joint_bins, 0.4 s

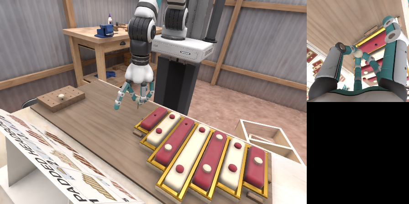R joints -14 30 112 0 37 -76, 536 115 145, 0 -1 -100, 0 100 -1, 19, tips 0 -18 146, 89 -29 145, 11 15 146, -10 14 145, -89 -29 145. Torso joints 718. Base. Camera 961 424 474, -73 -41 -54, -54 84 9

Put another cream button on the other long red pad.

87 125 133 128 126 169 8 128 128 128 128 128 128 127 128 127 128 127 128 128 128 128 128 128 128 128
